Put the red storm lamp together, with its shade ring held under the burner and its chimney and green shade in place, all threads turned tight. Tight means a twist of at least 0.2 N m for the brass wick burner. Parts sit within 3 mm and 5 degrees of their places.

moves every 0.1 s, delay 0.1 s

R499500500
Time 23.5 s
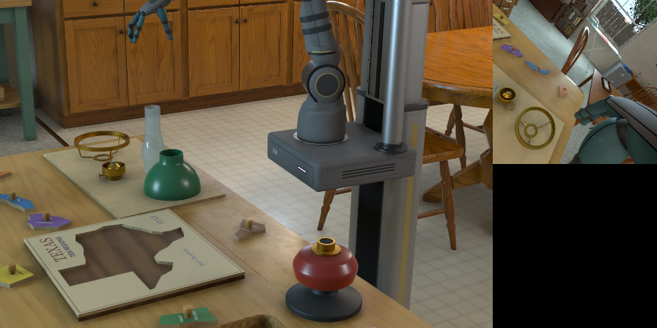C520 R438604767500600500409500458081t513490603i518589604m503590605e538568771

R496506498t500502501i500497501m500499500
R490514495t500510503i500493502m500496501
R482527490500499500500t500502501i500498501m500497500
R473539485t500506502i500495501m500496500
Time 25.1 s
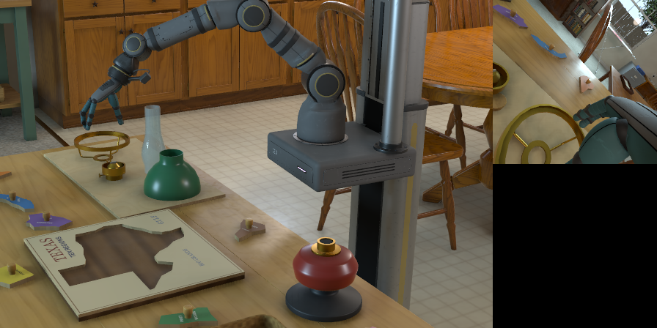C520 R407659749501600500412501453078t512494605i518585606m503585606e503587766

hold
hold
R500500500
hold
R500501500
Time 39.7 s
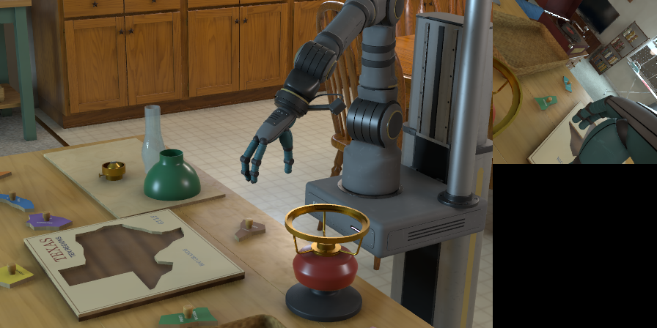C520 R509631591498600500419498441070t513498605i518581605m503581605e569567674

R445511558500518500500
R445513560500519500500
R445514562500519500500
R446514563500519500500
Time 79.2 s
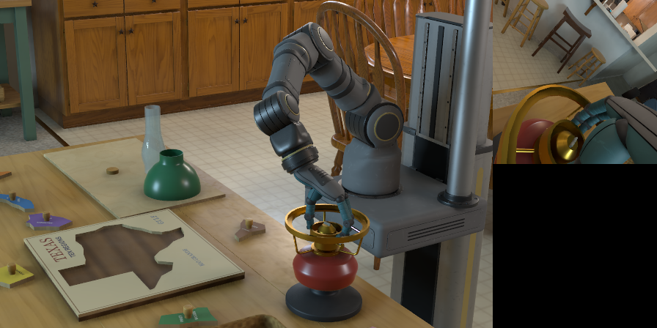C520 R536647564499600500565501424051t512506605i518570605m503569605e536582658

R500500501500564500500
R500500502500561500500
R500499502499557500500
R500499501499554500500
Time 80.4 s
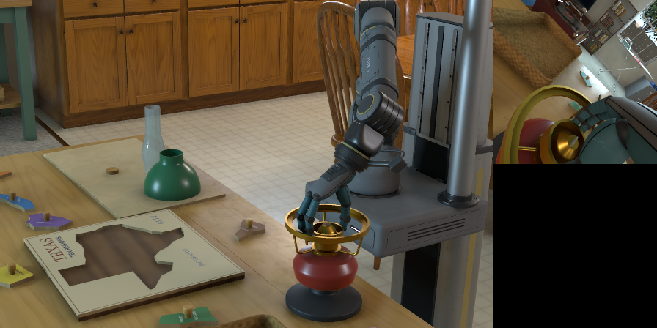C520 R535647565502600500405501468051t512507605i518571605m503570605e565574650

R501499499501558501500
R501499499501549501500
R501499500501532501500
hold
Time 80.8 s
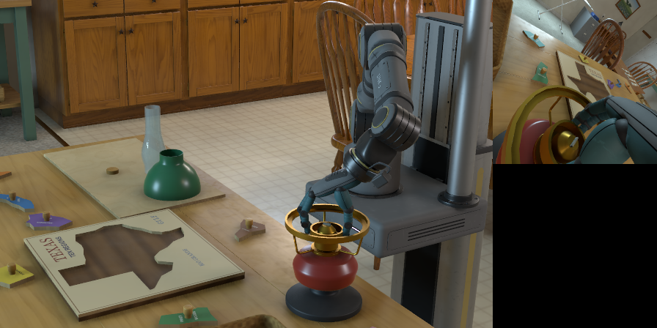C520 R535647565501600500408501539051t511507605i517571605m503570605e566586633

hold
hold
hold
R501499499t503514499i500489499m500495499
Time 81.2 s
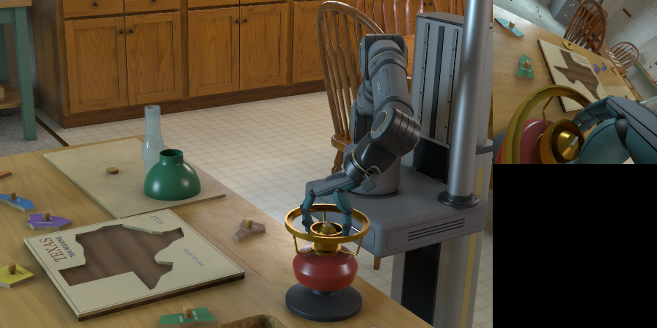C520 R535647565500600500412500547051t512507605i518571605m503570605e566587632

R501499499500497500500t501505500i500496500m500498500
R501499499500490500500t500499500i500501500m500501500
R500499499500480500500i500501500m500501500
R500499499500463500500t500498500i500501500m500501500
R500499500500447500500t500497500i500501500m500502500
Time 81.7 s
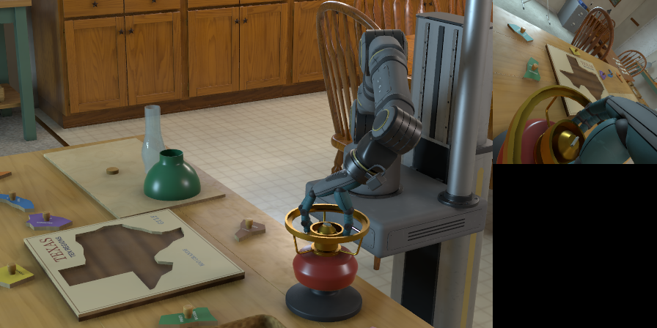C520 R535647564500600499406500535055t512505605i517573605m502572605e566585634

R500499501500437500500t500494500i500505500m501506500
R500499502500433500500t500496500m501506500
R500499501500432500500t501498500i500503500m501504500
R501499501500433500500
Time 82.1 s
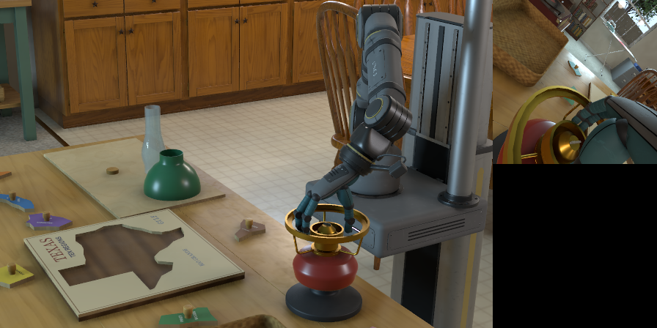C520 R536648564501600501409501458065t512501605i517578605m503578606e565573651

R500499501500437500500
R499499501499442500500
R498499500499445500500e477499515
R497499499498447500500
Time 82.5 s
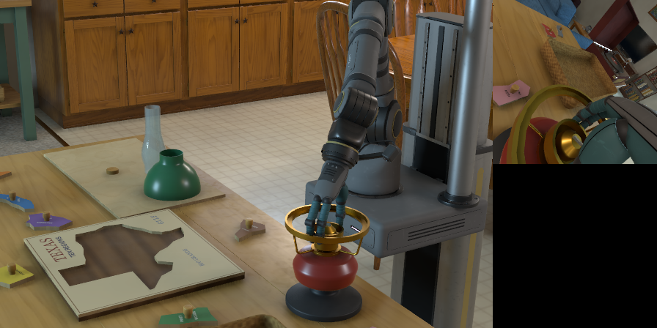C520 R536648565501600502450502413065t513501605i517578605m504578606e563571658

R497498499498448500500
R498497498498450499500
R499496499498453499500
R499496499498465498500
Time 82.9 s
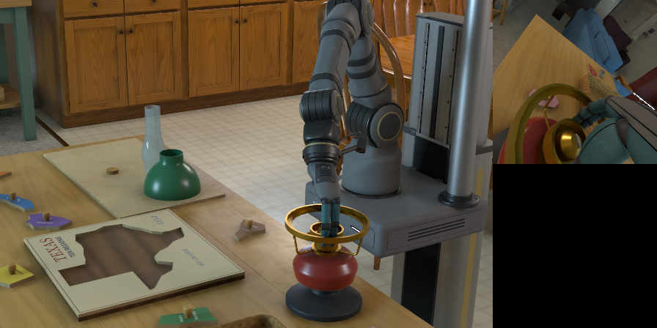C520 R536648565498600501513501401065t513501605i517578605m504578606e548574661

R499497500499480498500
hold
R499499500
hold
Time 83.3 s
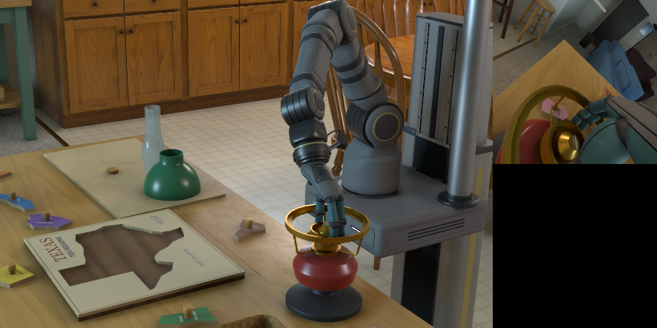C520 R536647564500600500530500405065t513501605i517578605m504578606e543576661

hold
Rt500504500i500494500m500496500
R500500500500501500500m500495500
Rt500504500i500494500
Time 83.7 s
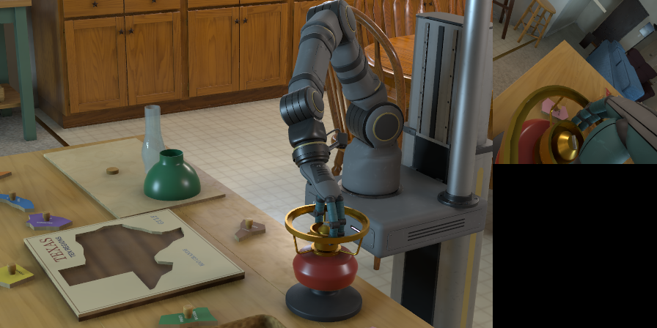C520 R536647564500600500530500405060t513502605i517575605m504576606e543576661

R500500501500501500500t500504500i500494500m500495500
R499499501500501500500t500499500i500495500m500495500
R499499501500502500500i500499500m500495500
R499499501500504500500m500495500
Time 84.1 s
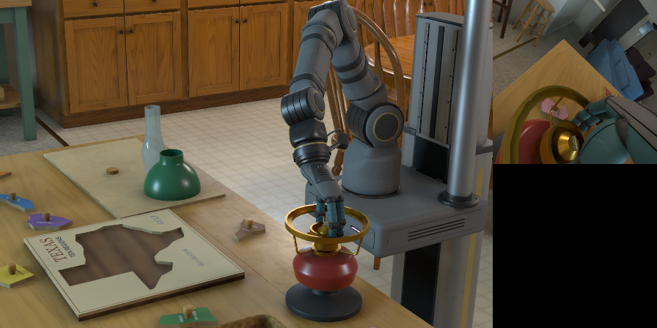C520 R536647564500600500529500404055t512504605i518571605m504571606e543576661

R499499501500508500500t500507500i500495500m500498499
R499500501500517500500t501515500i500490500m500496499
R499500501500528500500t501521498i500486499m500494498
R500500501500540500500m500493499
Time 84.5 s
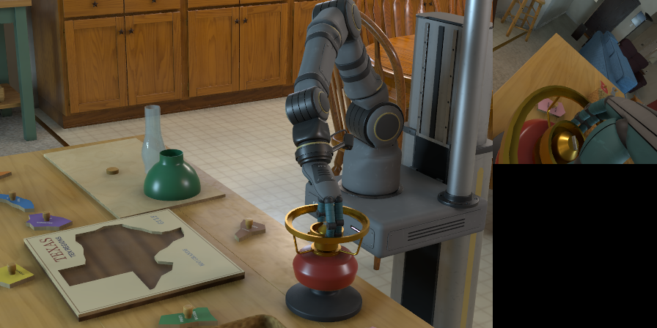C520 R536647564500600501517501401052t512505605i518570605m504570605e546575661

R500500501500547500500i499486498m500492499
R500500501500550500500t502519498
R500499501499549500500
R500499501499544500500
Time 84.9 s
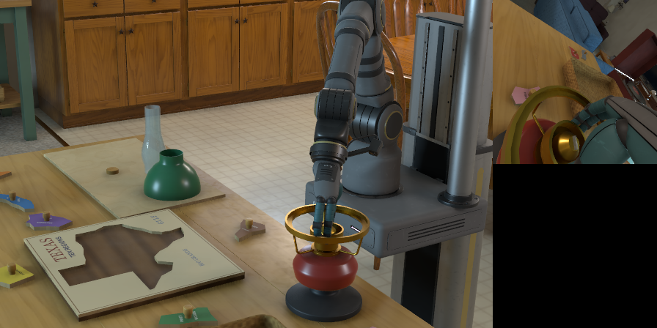C520 R536648564501600501466501406051t511506604i518570605m504570605e558571660

R500499501499535501500
R500499501499527501500
R500499501500522501500
R500499501500521501500
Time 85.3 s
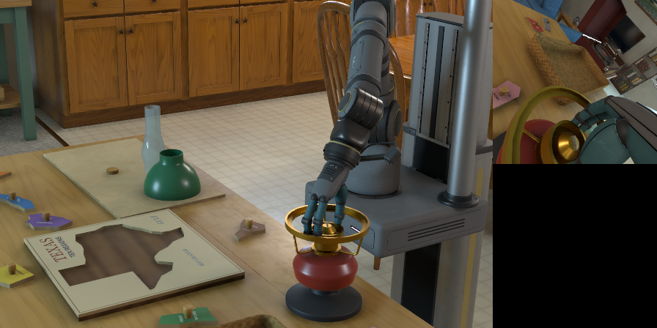C520 R536647564500600500432500426051t511506604i518570605m503570605e564571658

R500499501500521500500t504518498
R500499501500520500500
R500499501500520500500
R501499500501520500500
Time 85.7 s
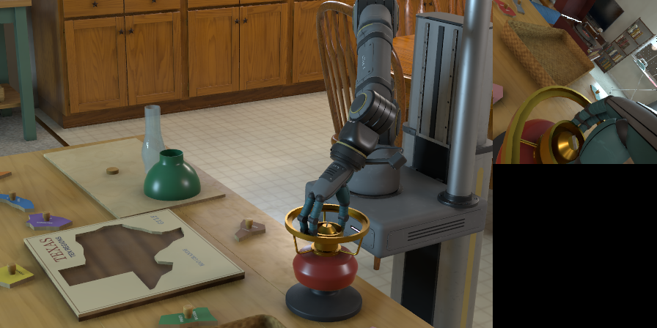C520 R535647564500600499417500444051t512506604i518570605m503570605e565572655

R501499500501520500500
R501499501501520500500
R501499501500521500500
R501499501500521500500
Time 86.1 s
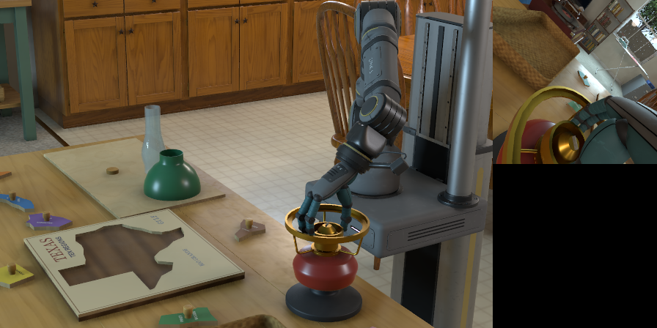C520 R535647564500600500407500464051t510506604i518570605m504570606e565573651

R501499501500521500500t506519498
R501499501500519500500
R501499501500515500500t508519498
R500499501500500500500
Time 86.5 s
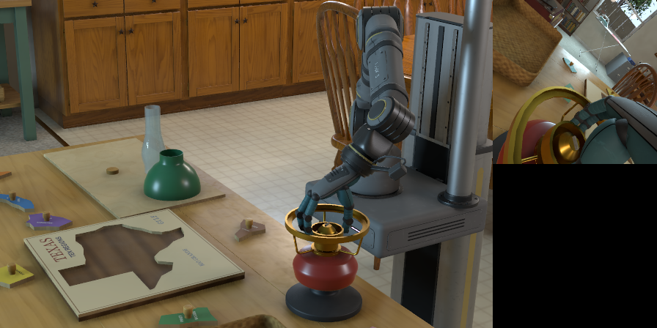C520 R536647564500600499401500487051t510507604i519570605m504571606e566576645

R499499502
Rt508518499m499490498
hold
hold
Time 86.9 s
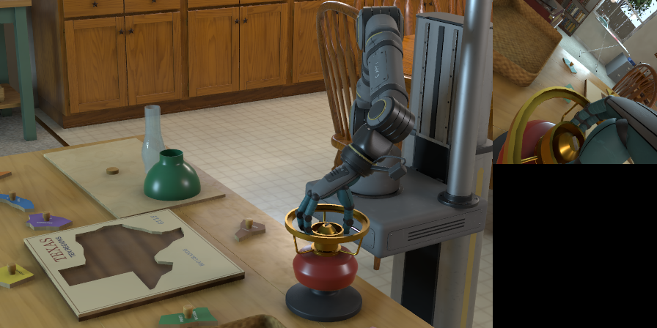C520 R535647564500600499402500482051t513506604i519569605m504570606e566576646

Rt505518499m500492499
Rt502509500i499494500m500496500
R500498501t499500500i500501500m500501500
Rt500499500
R500496501t500498500i500501500m500502500
R499489502t501498500i500502500m500502500
R496480504t500497500i500503500m500503500
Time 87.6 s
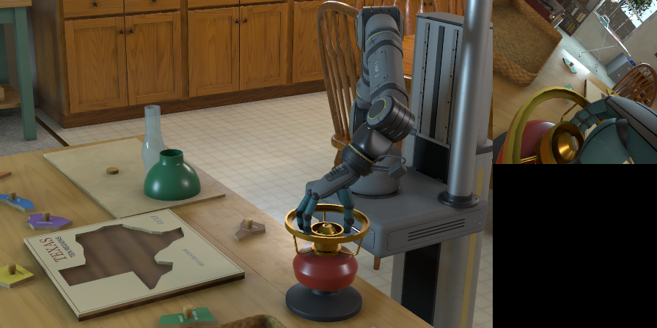C520 R535647564500600500402500483055t513504605i519571605m504572606e566576646

R488468511t500495500i499508500m500506500
R477460519t500497500i499506500
R465461530
R457467539
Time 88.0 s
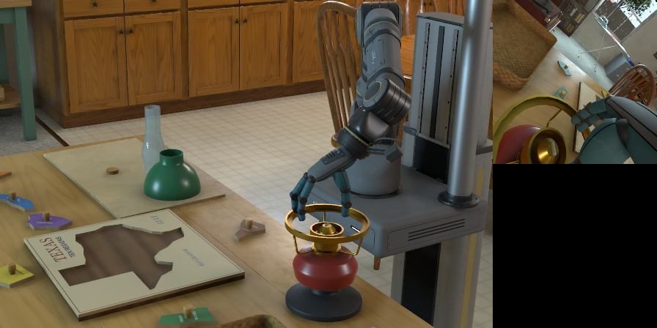C520 R532638567500600499401500483065t513500605i518578605m504577606e566573651

R452476545
R449483549500499501500
R449489551
R449493554
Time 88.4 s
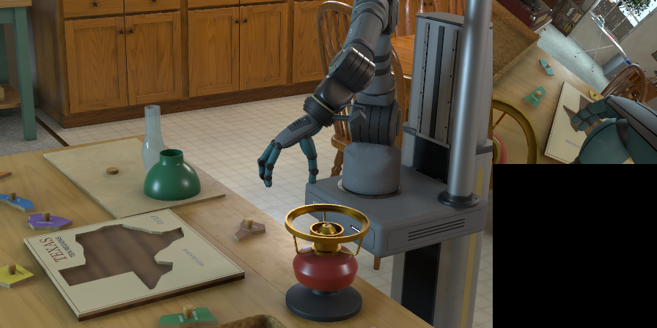C520 R516629582500600499402499482066t513500605i518579605m504578606e566569665

R449495557
R448496560
R448497564
R448497567
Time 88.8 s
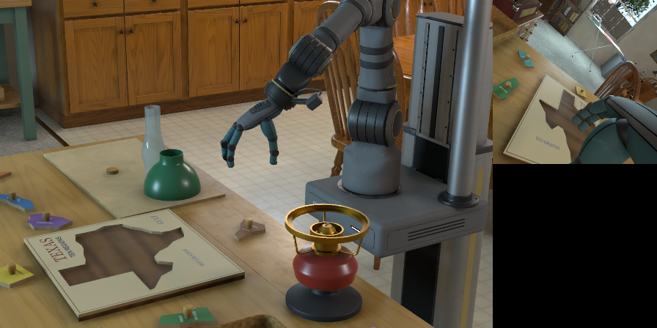C520 R501627598499600499402499482066t513500605i518579605m504578606e567567672

R449497569
R450497571500499501500
R452498572
R455497574
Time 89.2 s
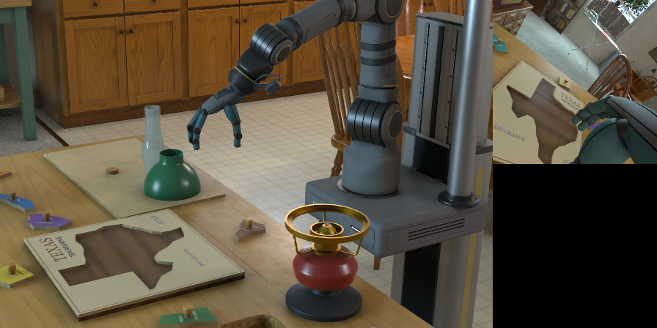C520 R484626621499600499402499481066t513500605i518579605m504578606e569567678

R457497576
R459497577
R461497578
R463498578
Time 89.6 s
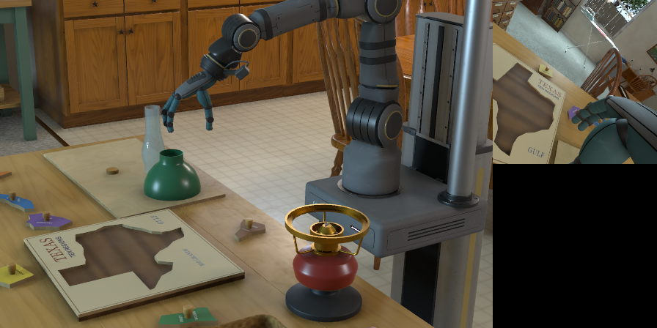C520 R470626645499600499402499481066t513500605i518579605m504578606e568567680

R466498578501499501500
R469497577
R472497575
R475497573
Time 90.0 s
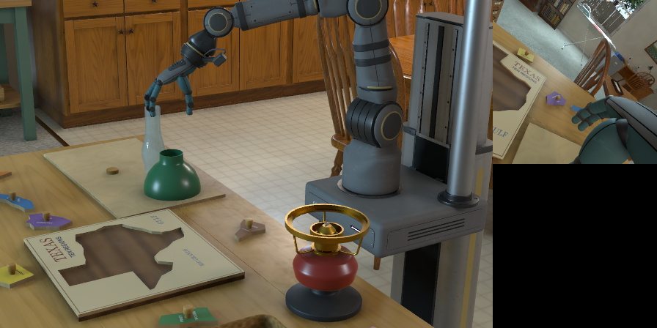C520 R458625671499600499402499480066t513500605i518579605m504578606e561568678

R477498571
R479498570500499502500
R481500569
R483502569
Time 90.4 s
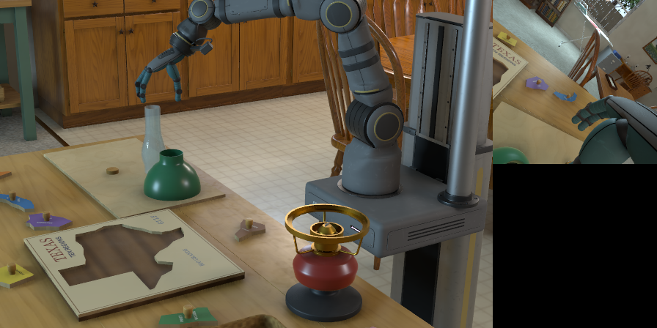C520 R450624695498600499402498480066t513500605i518579605m504578606e549571676

R485509567e459522518
R488516563
R491523548
R495526531
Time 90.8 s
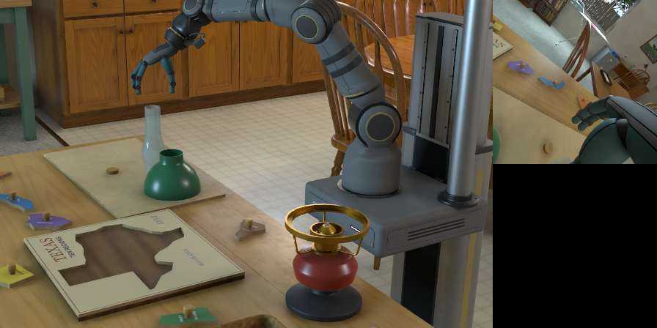C520 R445626717498600499402497479066t513500605i518579605m504578606e535578682

R497520515
hold
hold
hold
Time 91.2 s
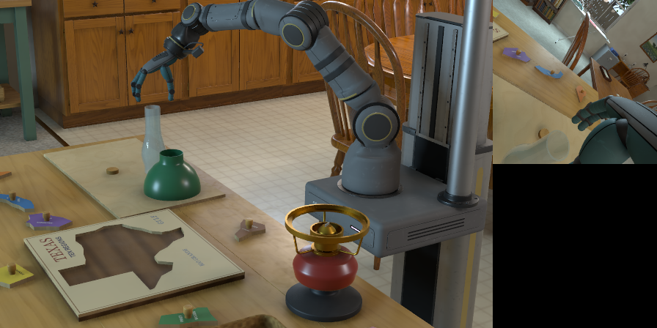C520 R444633725497600499402497479066t513500605i518579605m504578606e531581686

hold
hold
hold
R500500499
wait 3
R500509498t500502500i500499500
R499518498t500508501i500495501m500498500
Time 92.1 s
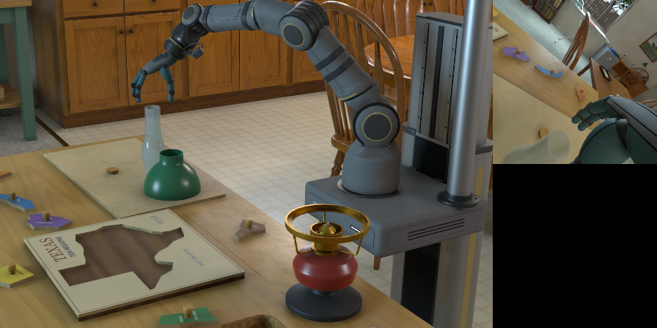C520 R444633725497600499402497479066t513500605i518579605m504578606e531581685

R499526498t500501500i500498500
R499527499t500505500i500497500
R500520499t500516499i500490500m500495499
Rt500500499i500499500m500499500
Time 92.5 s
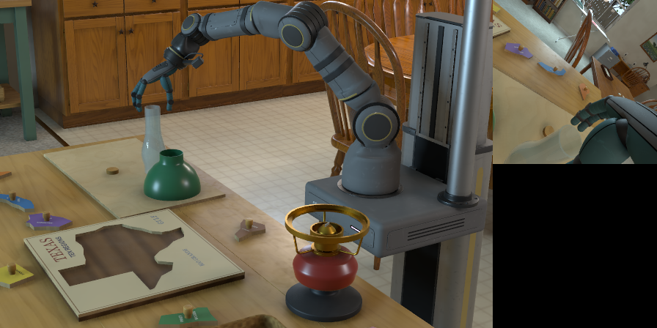C520 R443641725497600499402497479058t513505605i518575606m504577606e530582685

Rm500499500
Rt500491500m500501500
hold
hold
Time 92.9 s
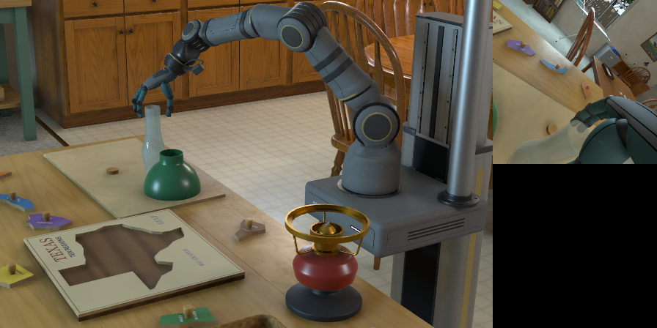C520 R443643725497600499402497479057t513505604i518574606m504575606e530582685

Rt502515500i500488500m500487500
Rt502521501i501490501m499491502
Rt501519501i502493502m499492503
Rt501517500i501493501m499492502
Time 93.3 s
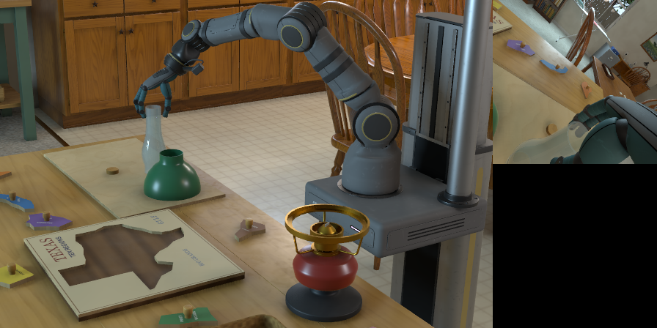C520 R443643725497600499402497479036t514518606i518566606m503566607e530582685

Rt502520497i501493501m500490500
Rt502525494m500488499
Rt501526493i500492500m501487498
Rt499526493i499489500
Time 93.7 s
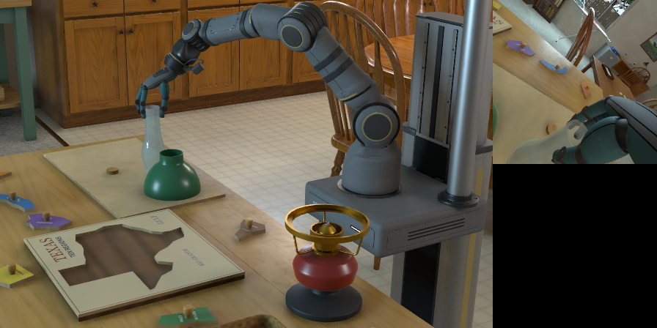C520 R444643725497600499402497479030t515524607i520568608m502565609e530582685

hold
Rt497526492
hold
hold
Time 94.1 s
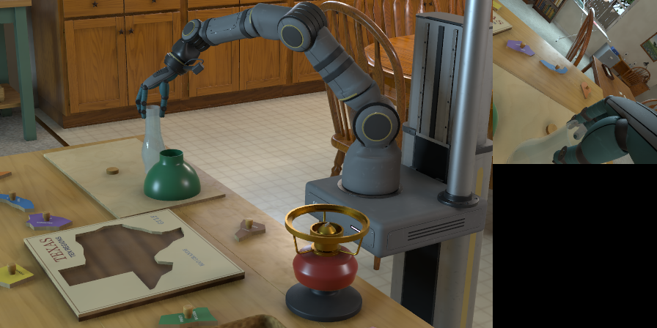C520 R444643725497600499402497479030t513523607i520567609m502565610e530582685

R499493500
R499484500
R500469499
R501458496
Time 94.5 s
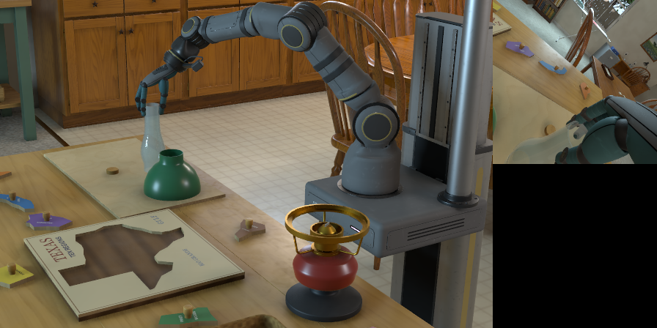C520 R443638725497600499402497479030t511524607i520567609m502566610e531582685

R502448486
R504443475
R507446462
R510452452
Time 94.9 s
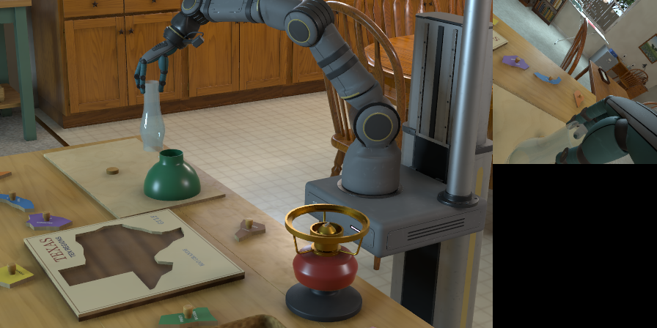C520 R444623720497600499402497479030t511524607i520567609m502566610e534579684

R512461444
R514468439
R517474435
R519478431
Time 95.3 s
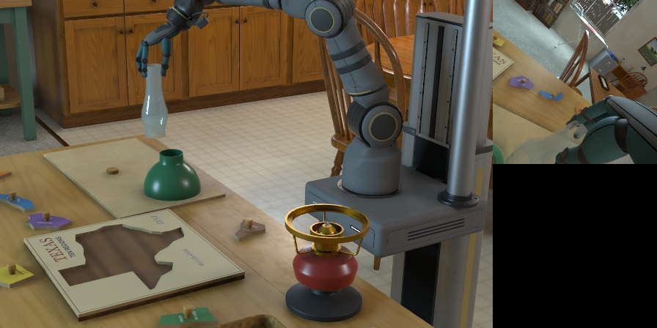C520 R448611701497600499402497480030t511524607i520567609m502566610e544573678

R522481428
R525484425
R528487423
R530490422
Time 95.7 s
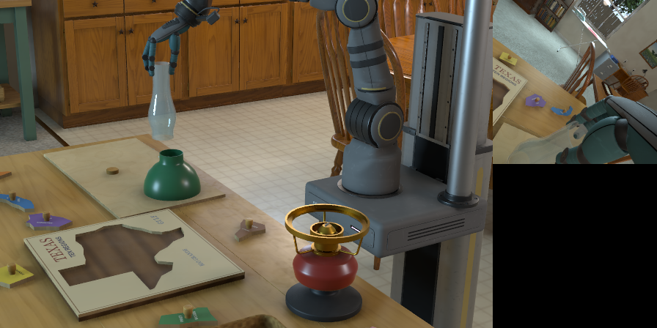C520 R456605677497600499402497480030t510524607i520567609m502566610e558568677

R532491423
R534492423
R536492424
R539492425
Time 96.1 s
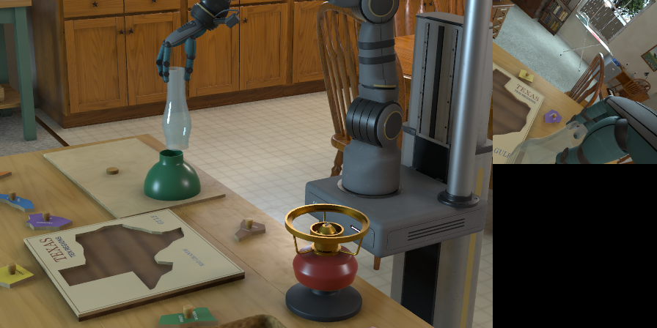C520 R467602652497600499402497479030t510524607i520567609m502566610e567567681

R541492427
R543492428
R545493429
R547493431
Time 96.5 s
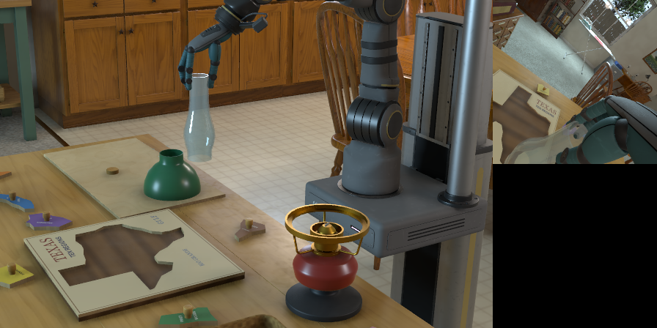C520 R481599627497600499402497479030t510524607i520567609m502566610e570567681

R548493432
R550493434
R550493437
R550493441500499500500
